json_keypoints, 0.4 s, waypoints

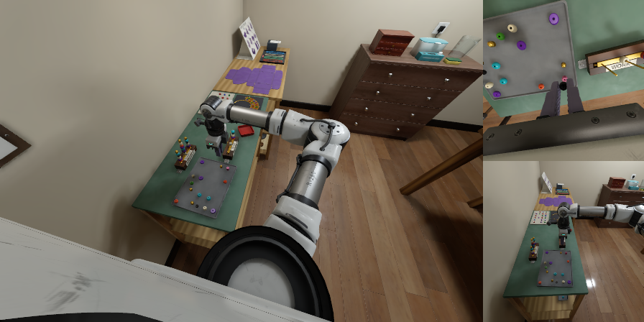R 678 236 125, 0 0 -100, 100 -1 0, 13. Base. Camera 243 19 666, 60 16 -79, 25 -97 0
{"arm": {"points": [678.6, 235.7, 245.0, 661.9, 236.0, 125.1, 694.5, 235.8, 125.0]}, "base": [0.0, 0.0, 0.000]}

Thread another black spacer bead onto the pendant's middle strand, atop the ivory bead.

{"arm": {"points": [768.1, 230.6, 292.9, 753.7, 231.1, 172.8, 783.3, 230.9, 173.0]}, "base": [-0.2, 0.1, 0.000]}
